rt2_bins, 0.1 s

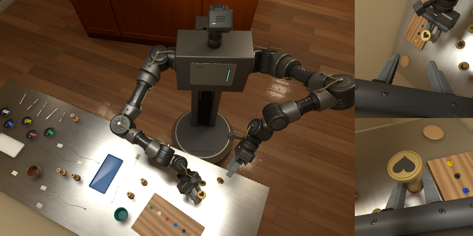R 681 -42 103, 61 50 -62, 75 -61 26, 30. L 592 75 298, 61 -48 -63, -67 11 -74, 54. Base. Camera 873 -80 1275, -46 -7 -88, -7 100 -4

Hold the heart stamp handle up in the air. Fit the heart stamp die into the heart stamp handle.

0 127 127 122 137 135 120 254 128 128 128 128 128 128 130 128 128 128
